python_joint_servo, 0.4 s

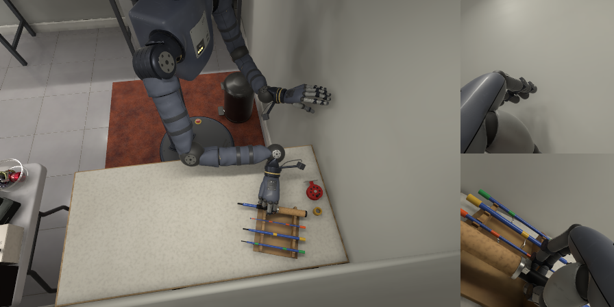R joints 28 26 -33 81 -25 -101 95, 568 -408 54, 11 -38 -92, 18 -90 39, 10, tips 15 34 124, 23 58 125, 6 59 125, -9 40 58, -21 40 53. L joints 19 5 -48 93 -95 -43 82, 610 -16 247, 98 7 -20, -21 26 -94, 96, tips 15 12 123, 21 -106 124, 4 -106 125, -13 -107 122, -28 -104 102. Torso joints 750. Base. Camera 495 -699 1032, -15 42 -90, 93 36 2
right.servo_j([0.480, 0.453, -0.569, 1.409, -0.432, -1.761, 1.664])
right.gripper.move(0.010)
right.move_thumb(0.015, 0.034, 0.124)
right.move_index(0.023, 0.058, 0.125)
right.move_middle(0.006, 0.059, 0.125)
right.move_ring(-0.009, 0.040, 0.058)
right.move_little(-0.021, 0.040, 0.053)
left.servo_j([0.340, 0.093, -0.838, 1.622, -1.653, -0.745, 1.430])
left.gripper.move(0.096)
left.move_thumb(0.015, 0.012, 0.123)
left.move_index(0.021, -0.106, 0.124)
left.move_middle(0.004, -0.106, 0.125)
left.move_ring(-0.013, -0.107, 0.122)
left.move_little(-0.028, -0.104, 0.102)
torso.move(0.750)
base.move(0.000, 0.000, 0.000)

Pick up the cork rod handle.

right.servo_j([0.484, 0.455, -0.567, 1.423, -0.432, -1.772, 1.653])
right.gripper.move(0.000)
right.move_thumb(0.018, 0.053, 0.117)
right.move_index(0.022, 0.048, 0.121)
right.move_middle(0.006, 0.050, 0.120)
right.move_ring(-0.010, 0.043, 0.056)
right.move_little(-0.021, 0.041, 0.051)
